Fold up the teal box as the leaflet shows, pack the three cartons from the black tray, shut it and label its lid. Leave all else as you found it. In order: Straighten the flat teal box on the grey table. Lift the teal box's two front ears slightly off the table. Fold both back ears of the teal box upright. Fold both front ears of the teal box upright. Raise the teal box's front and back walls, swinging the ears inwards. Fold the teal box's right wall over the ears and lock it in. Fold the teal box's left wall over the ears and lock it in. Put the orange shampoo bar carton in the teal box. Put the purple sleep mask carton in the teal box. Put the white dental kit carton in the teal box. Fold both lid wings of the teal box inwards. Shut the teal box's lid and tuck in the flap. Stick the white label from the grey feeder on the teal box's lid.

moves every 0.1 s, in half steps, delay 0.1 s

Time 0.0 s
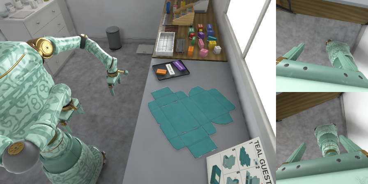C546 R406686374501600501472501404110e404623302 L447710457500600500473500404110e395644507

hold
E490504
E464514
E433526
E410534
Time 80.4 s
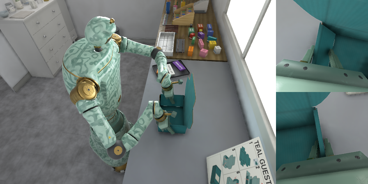C546 R535734383551584480488484402017e459698341 L543728441537593503486509401046e519679512

L503510514506502482500
hold
hold
hold
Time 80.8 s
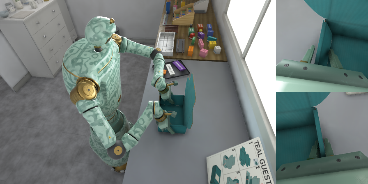C546 R535734383551584480488484402017e459698341 L544730443550586506486515402046e519681513

L505504505503500495484
L508504509502502489469
L506504511502502489500
L505506515505500493500
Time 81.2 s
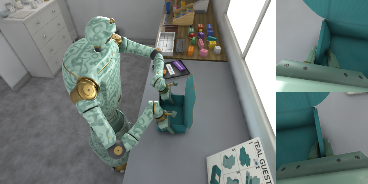C546 R535734384551583480488484402017e459698341 L544730443553585506486515402030e518681513

L502510510
L502512508
L502518508
L501524506504498499497
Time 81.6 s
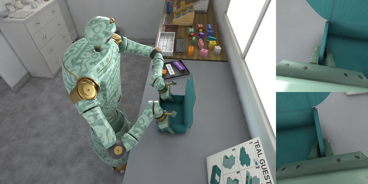C546 R535734384551583480488484402017e459698341 L545730445556583505486516402018e518682515

L501528506
L501528506
L501530506
L501530506506500501510
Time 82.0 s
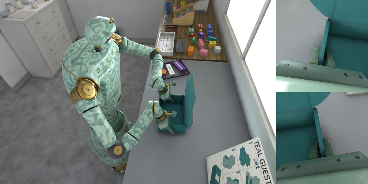C546 R535734384551583480488484402017e459698341 L545733445556582505486515402018e517683515

L501530506506500501503
hold
L503524504
hold
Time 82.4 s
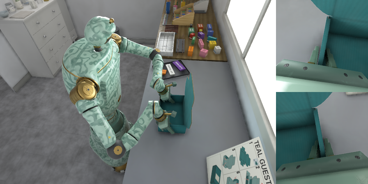C546 R535734384551583480488484402017e459698341 L544734445554584506486516402022e517683515

hold
R503506495497500496507 L505510503
R503504493497500496509 L505498503501498496505
R503494493 L500478502497498496500
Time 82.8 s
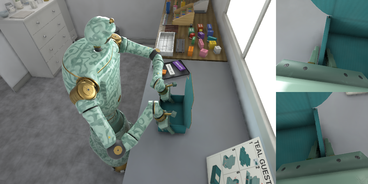C546 R535734383552583480488484402024e459698341 L544734446554584506486517402022e517683514

R499480494500500500500 L492454502494498501507
R488456501509500504500 L478434501490498512500
R475434505517500511504 L469422507489498525512
R464420505519500523500 L470426531490498541500
